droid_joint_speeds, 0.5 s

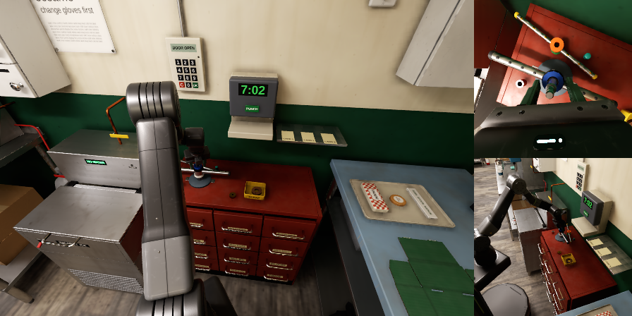R joints 19 55 70 5 35 168, 666 -271 109, 34 -6 -94, -19 -98 0, 52. Torso joints 482. Base. Camera -93 -46 756, 68 -40 -62, -51 -86 0

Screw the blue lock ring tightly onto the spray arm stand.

[0.16, 0.09, -0.31, 0.51, 0.50, -1.70, 0.53, 0.000, 0.000, 0.000, 0.000]
